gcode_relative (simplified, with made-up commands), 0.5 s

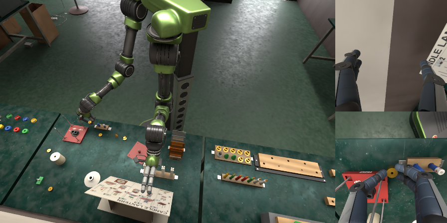R 581 -34 60, 1 0 -100, -88 47 -1, 16, tips 0 -17 145, 12 16 146, -12 16 146. L 339 665 411, 49 86 -14, -8 -12 -99, 126, tips 0 75 145, 12 -74 147, -12 -74 147. Base. Camera 344 823 1176, -25 -52 -81, -92 40 3

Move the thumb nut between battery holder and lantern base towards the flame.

T1 G91 G1 X-54.7 Y121.7 Z-1.0 A0.0 B0.2 C18.0 S1.1
T2 G91 G1 X-0.3 Y0.2 Z0.0
